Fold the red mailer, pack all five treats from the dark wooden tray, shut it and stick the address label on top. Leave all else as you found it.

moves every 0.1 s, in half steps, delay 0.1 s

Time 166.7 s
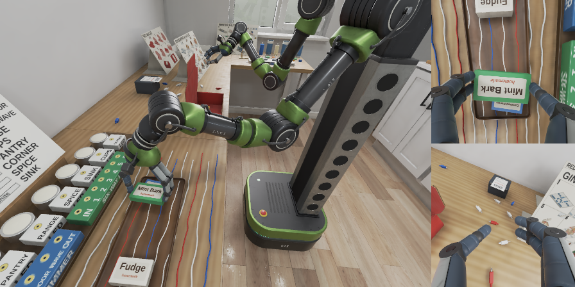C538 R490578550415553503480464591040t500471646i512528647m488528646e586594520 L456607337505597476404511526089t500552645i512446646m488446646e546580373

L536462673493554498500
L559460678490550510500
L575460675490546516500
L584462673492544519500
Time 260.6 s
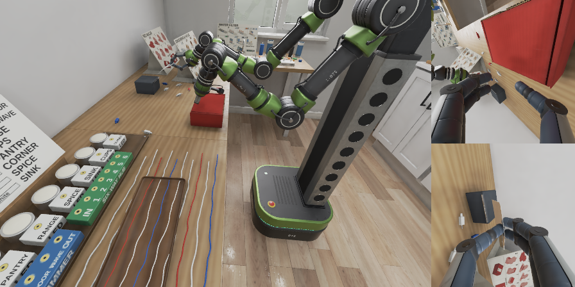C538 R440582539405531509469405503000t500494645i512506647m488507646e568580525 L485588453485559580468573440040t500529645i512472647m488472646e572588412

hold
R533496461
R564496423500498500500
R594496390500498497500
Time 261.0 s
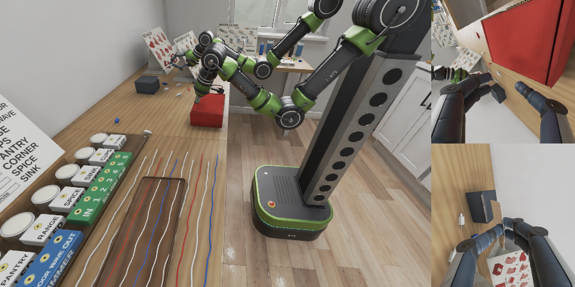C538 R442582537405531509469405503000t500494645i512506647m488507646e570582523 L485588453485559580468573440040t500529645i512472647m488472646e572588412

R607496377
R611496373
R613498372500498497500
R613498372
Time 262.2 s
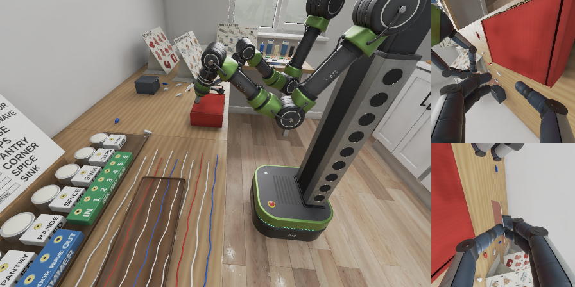C538 R489584482406534507466406503000t500494645i512506647m488507646e601595509 L485588453485559580468573440040t500529645i512472647m488472646e572587412

R549542449499498496500 L509518557
R522548480499500493500 L509526579
R513550494498500491500 L507530592
R516548498500500490500 L505530596
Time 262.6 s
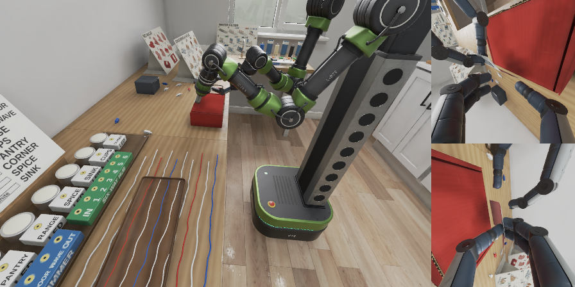C538 R499590471407535507465406502000t500494645i512506647m488507646e607596509 L486590459485559580468574440040t500529645i512472647m488472646e573588415

R524546499498498488500 L504530592
R529544498500498487500 L504530569
R529542498499500486500 L504532540
R522530498498500488500 L504534518
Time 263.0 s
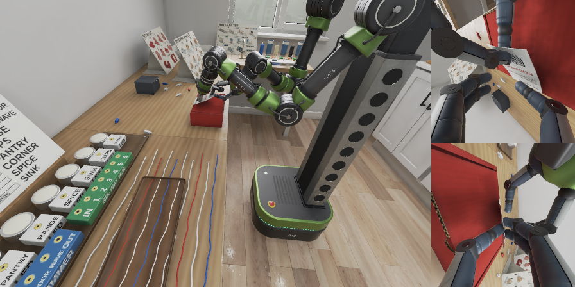C538 R502598471409541506459409503000t500494645i512506647m488507646e610597510 L486595474485559580468573440040t500529645i512472647m488472646e575588420

L504534505
L503534500
R503502500 L503532500
hold
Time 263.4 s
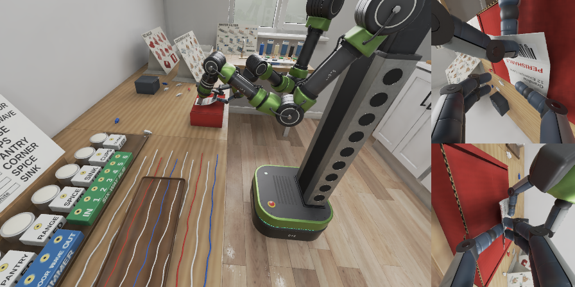C538 R504601471411545506455411503000t500494645i512506647m488507646e611597511 L486600475485559580468573440039t500529645i512472647m488472646e576589419

L504518502
Lt500507502
Lt500509502
Lt500511503
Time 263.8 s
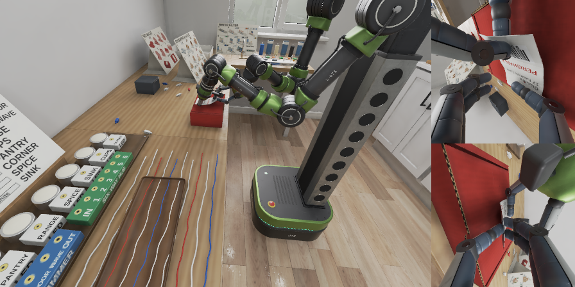C538 R504601471411545506455411503000t500494645i512507647m488507646e611597511 L486601475484559580468573440033t500522644i512472647m488472646e577589419

Lt500513503
Lt500514503
Lt500515503
L502510503t500516503
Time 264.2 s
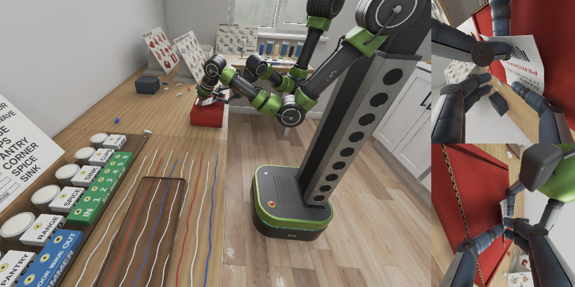C538 R504601471411545506455411503000t500494645i512507647m488507646e611597511 L486601475484559579468573440033t500523644i512472647m488472646e577589419

Lt500518503
Lt500519503
R500500500 Lt500520503
Lt500520503
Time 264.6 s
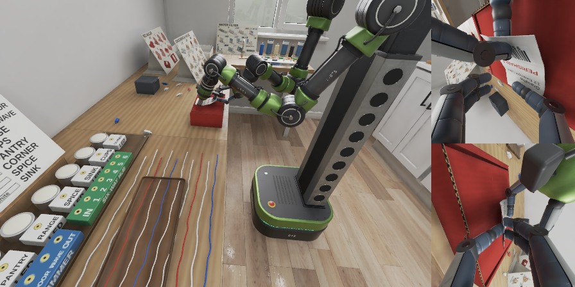C538 R504601471411545506455411503000t500494645i512507647m488507646e611597511 L486601475484559579468573440034t500524644i512472647m488472646e577589419

Lt500521503
Lt500522503
Lt500523503
Lt500524503
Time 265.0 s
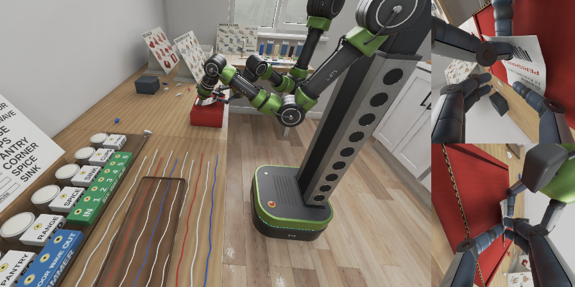C538 R504601471411545506455411503000t500494645i512507647m488507646e611597511 L486601475484559579468573440035t500525645i512472647m488472646e577589419

Lt500524502
Rt500504498i500495498m500496498 Lt500525502
Rt500501500i500499500m500499500
Rt500498500i500502500m500502500 Lt500526502
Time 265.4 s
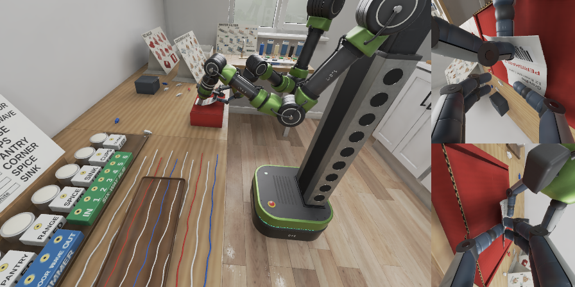C538 R504601471411545506455411503000t500494645i512507647m488507646e611597511 L486601475484559579468573440036t500526645i512472647m488472646e577589419

Rt500497500i500503500m500503500
Rt500496500i500504500m500504500 Lt500527501
Rt500491500i500508500m500508500
Rt500485500i500512500m500511500 Lt500527501
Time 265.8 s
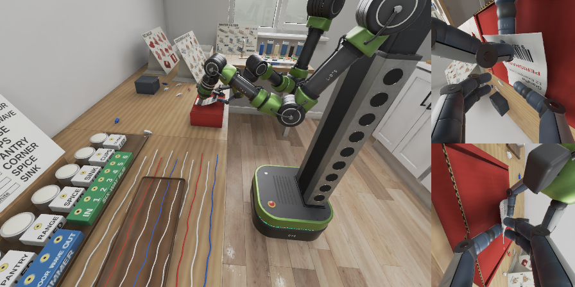C538 R504601471411545506455411503003t500490645i512510647m488510646e611597511 L486601475484559580468573440037t500527645i512472647m488472646e577589419

Rt500484500m500510500 Lt500527501
Rt500487500 Lt500528501
Rt500491500
hold
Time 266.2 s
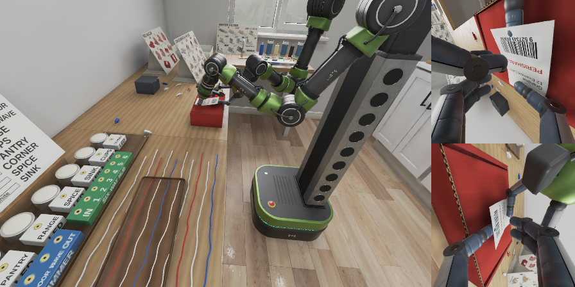C538 R504601471411545506455411503025t500477645i512520647m488520646e610597511 L486600475484559580468573440038t500527645i512472647m488472646e577589419

Lt500528501
R503504500t500495501 Lt500529500
R501502502t500496501
R498498501
R498496501t500497501 Lt500529500
R496494501t500498501 Lt500529501
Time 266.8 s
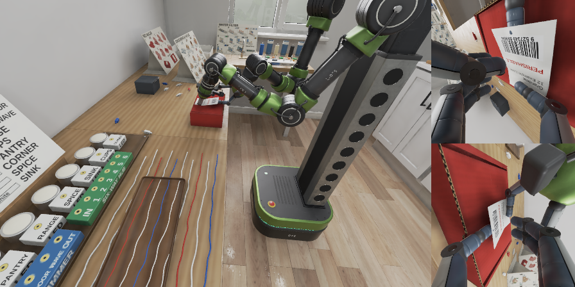C538 R504601471411545506455411504029t500475645i512521647m488521646e610597510 L486600475484558580467573440039t500528645i512472647m488472646e577589419

R496492501t500500501
Rt500501501 Lt500529501
R496496501t500502501
Rt500503500 Lt500530501
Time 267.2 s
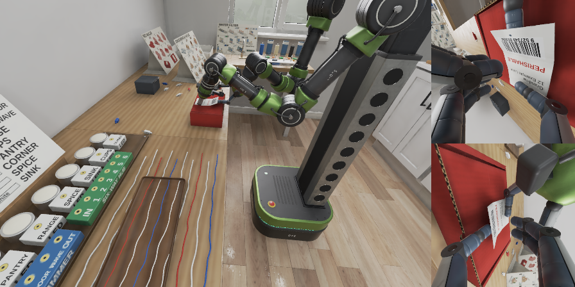C538 R503600471411545506455411503030t500474646i512521647m488521646e609596510 L486600475484558580467573440039t500529645i512472647m488472646e577589419

Rt500503500
Rt500503499
Rt500503499
hold
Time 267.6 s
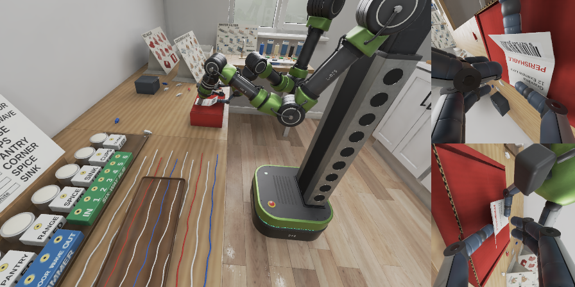C538 R503599471411545506455411503027t500476646i512521647m488521646e609596510 L486600475484558580467573440039t500529645i512472647m488472646e577589419

R504500499
R512498498t500502499
R519498498
R523496497t500503499
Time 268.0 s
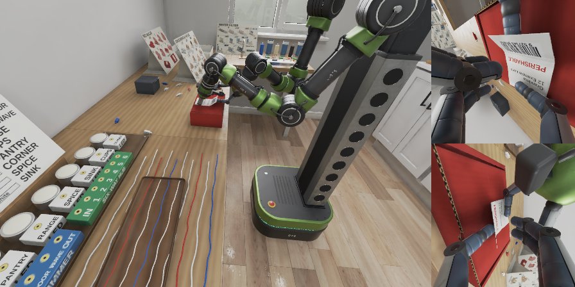C538 R503600471411545506455411503027t500477646i512521647m488521646e609596510 L486600475484558580467573440039t500529645i512472647m488472646e577589419

R529494498
R532492498t500505498
R535492495t500507498
R537492496t500508497
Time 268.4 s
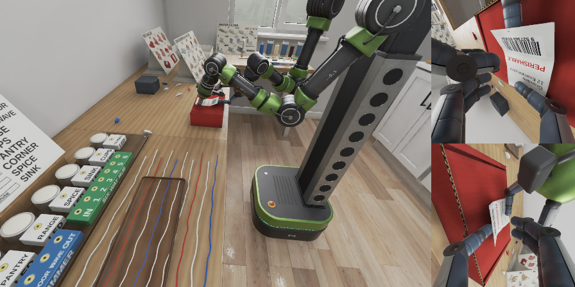C538 R505600471411545507456410503030t500474647i512521647m488521646e611597511 L486600475485559580468573440039t500529645i512472647m488472646e577589419

R532492495t500507497
Rt500505498
hold
Rt500506497
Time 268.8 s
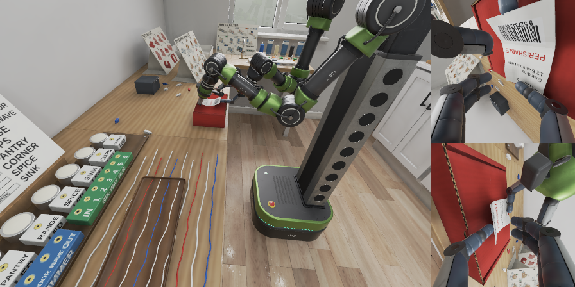C538 R509599470411544506456410503028t500476647i512521647m488521646e613597512 L486600475484559579468573440040t500530646i512472647m488472646e577589419

hold
Rt500507497
Rt500501500
Rt500497501 Lt500528500
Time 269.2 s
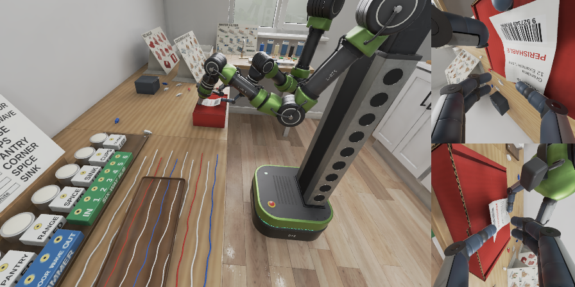C538 R511598470411545506455411503023t500481644i512521647m488521646e614597512 L486600475484559579467573440041t500530646i512472647m488472646e576589419

Lt500527500
R494502502
Lt500527501
R496502501
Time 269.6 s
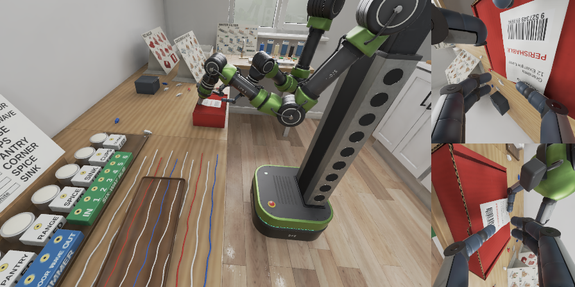C538 R511598470411545506455411503025t500478645i512521647m488521646e614597512 L486600475484559579467573440041t500530646i512472647m488472646e577589419

Lt500526501
hold
hold
R513496538
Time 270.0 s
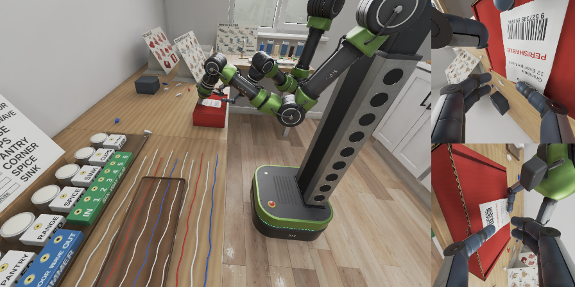C538 R510599470411545506455411503026t500478645i512521647m488521646e613597512 L486600475484559579467573440041t500530646i512472647m488472646e576589419

R525490580 L501520502
R529486617 L504504502t500525501
R525482634 L507486502
R518480639 L522480503
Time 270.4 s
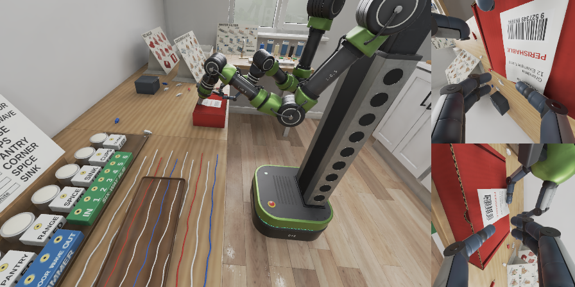C538 R513597479411545506455411503026t500478645i512521647m488521646e618598516 L486600475484559579467573440041t500531646i512472647m488472646e576589419

R513478638 L537482501
R513478638 L537498499t500515500
R515478631 L530514499t500509499
R512484598 L517528499t500504500
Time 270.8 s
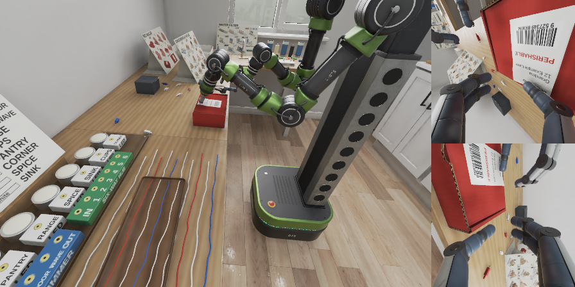C538 R514595500411546506455411504026t500478645i512521647m488521646e626598520 L489597476484559580468573440055t500544647i512472647m488472646e578590419

L510534500t500501500
Lt500499500
L507524502t500501500
L510500503t500502500
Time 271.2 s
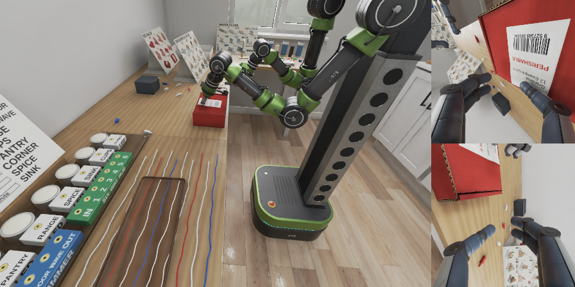C538 R516593512411545506455411503026t500478645i512521647m488521646e629597519 L491599475484559579467573440045t500534646i512472647m488472646e580591419

L515480503t500504501
R501498502 L532476498t500504501
L545484492t500501501
L541500490t500495499
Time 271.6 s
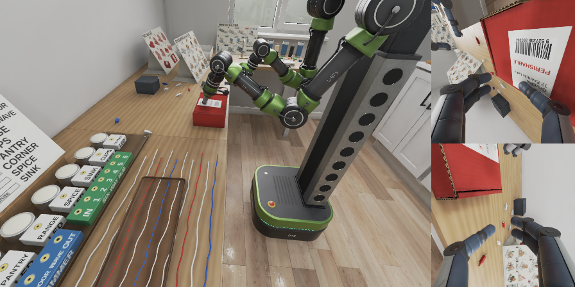C538 R515593512411545506455411503026t500478645i512521647m488521646e629598520 L492598475485559579468573440047t500536646i512472647m488472646e580591419

L529514492t500493499
L513522497
L504526499
L502520499
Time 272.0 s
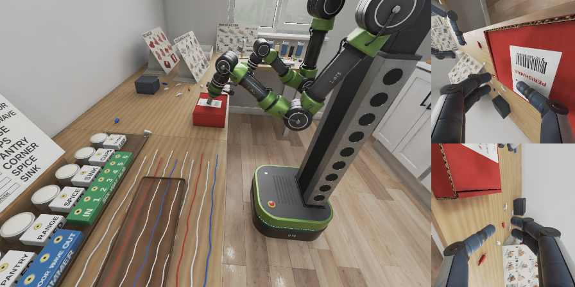C538 R516592512411545506455411503026t500478645i512521647m488521646e629598520 L498599474485559580468573440041t500531646i512472647m488472646e585592418

L502508499
L506488498
L513470497
L529468495t500502500
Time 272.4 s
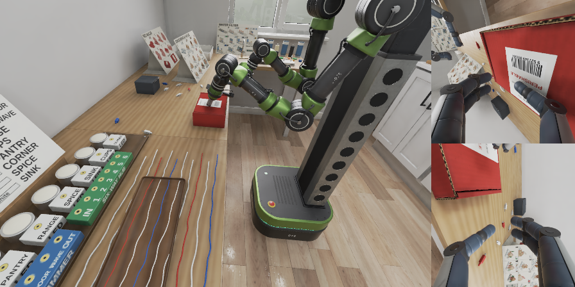C538 R515592512411545506455411503026t500478645i512521647m488521646e629597520 L498600474485559580468573440038t500528645i512472647m488472646e586593417

L542480492t500501500
L541500493
L529516495
L513524497
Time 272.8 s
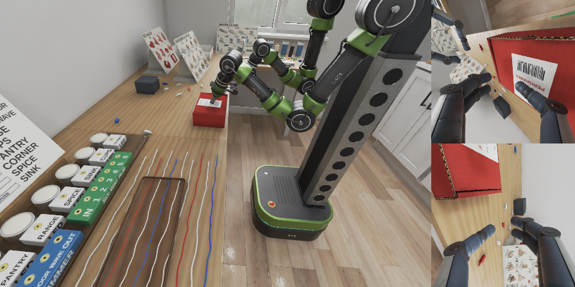C538 R515593512411545506455411503026t500478645i512521647m488521646e629597520 L502597473485559580468573440040t500529645i512472647m488472646e588594417

L506528498
L502520499
L502508499
L507486499t500501500
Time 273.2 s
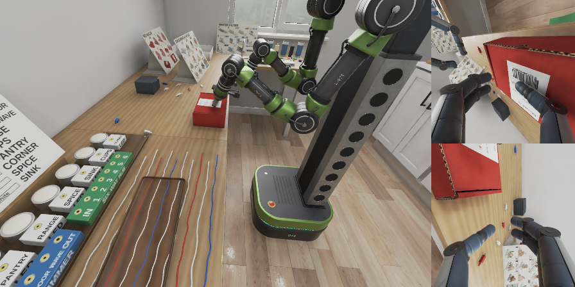C538 R515593512411545506455411503026t500478645i512521647m488521646e629597520 L504601473485559580468573440039t500528645i512472647m488472646e591594416

L513468500
L529468498
L542480495
L542500495
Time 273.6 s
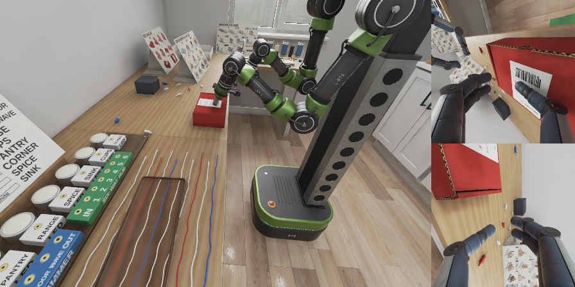C538 R515593512411545506455411503026t500478645i512521647m488521646e629597520 L505598473485559580468573440040t500529645i512472647m488472646e591594416

L528514496
L514522499
L504526499
L503520500
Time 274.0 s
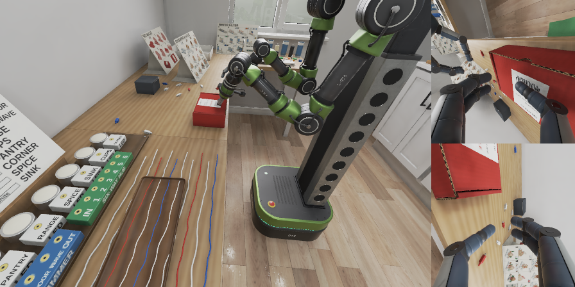C538 R516593512411545506455411503026t500478645i512521647m488521646e629597520 L510599472485559580468573440040t500529645i512472647m488472646e596596415

L502512499
hold
hold
Lt500502501
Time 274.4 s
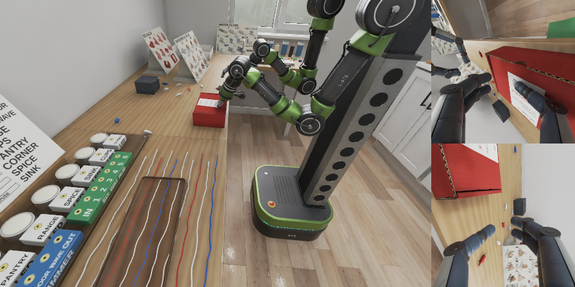C538 R515593512411545506455411503026t500478645i512521647m488521646e629597520 L510601472485559580468573440038t500528645i512472647m488472646e596596414

L503502500
hold
Lt500503501
Lt500504501
hold
R504498499
R507498499 Lt500505501
hold
R504498499
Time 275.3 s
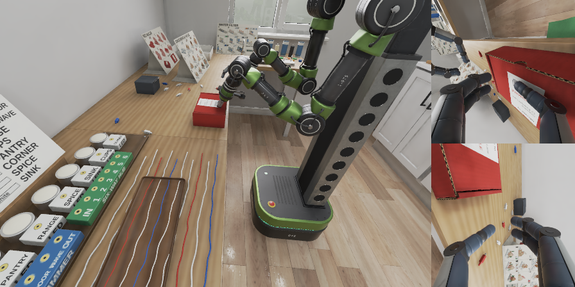C538 R516592512411545506455411503026t500478645i512521647m488521646e630597520 L510601472485559580468573440038t500528645i512472647m488472646e596596414

Lt500505501
hold
Lt500506501
hold
Rt500493501i500506500m500507501 L502492499t500512501i500494500m500495500
Rt500485501i500515500m500515501 L502458493502498499500t500522500i500486500m500486500
Rt500478500i500522500m500523500 L504430476504494499500t500534498i500478500m500478500
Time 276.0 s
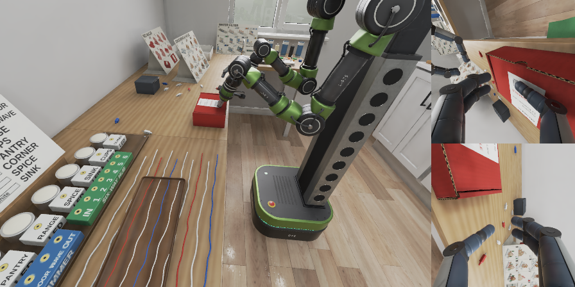C538 R516592512411545506455411503036t500472646i512526647m488526647e630597520 L510600472485559580468573440049t500534646i512468647m488468647e596596415

Rt500474500i500527500m500527500 L505422442511486501500t500542495i500474500m500473500
Rt500472499i500528499m500528499 L507432413517476502500t500529497i500473500m500472500
Rt500472500i500526500m500528500 L511448389522470503500t500518500i500474499m500477500
Rt500477500i500525499m500520500 L511458379525466503500t500505502i500482499
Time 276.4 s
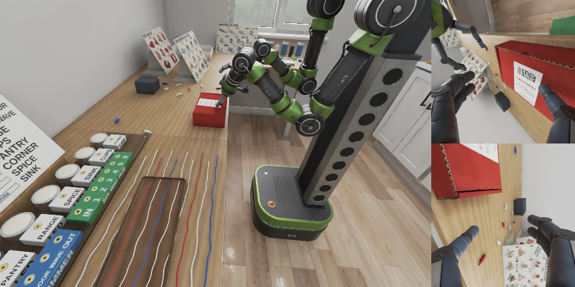C538 R516592512411545506455411503092t500445646i512554647m488554647e630597520 L510590464478554581473576442115t500572643i512440647m488440647e595596413

Rm500514500 L512462373528466503500t500501502i500490499m500490499
Rt500493499m500508499 L510464372528466503500
Ri500502500 L510466372527466502500
L510470384524468501500
